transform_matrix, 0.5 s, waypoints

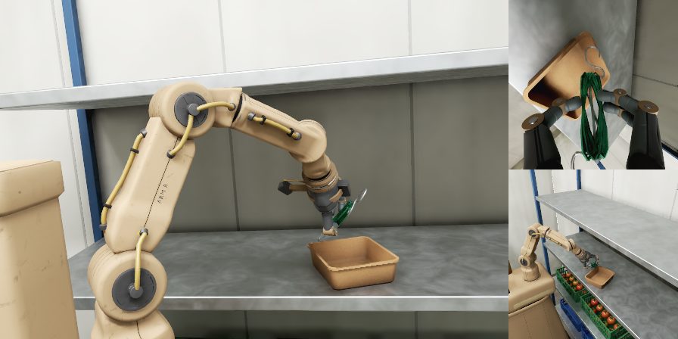R 391 -279 1164, 63 -19 -75, 73 -18 66, 21, tips 0 -21 109, 10 11 108, -10 18 110. Camera -417 -258 1390, 98 16 -14, 15 -99 -8
matrix: 0.263 0.730 0.631 0.391 0.964 -0.181 -0.192 -0.279 -0.026 0.659 -0.751 1.164; gripper: 0.021; thumb: 0.000 -0.021 0.109; index: 0.010 0.011 0.108; middle: -0.010 0.018 0.110

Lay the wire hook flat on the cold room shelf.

matrix: 0.242 0.645 0.725 0.427 0.909 -0.412 0.063 -0.220 0.339 0.643 -0.686 1.153; gripper: 0.006; thumb: 0.000 -0.018 0.107; middle: -0.010 0.012 0.108
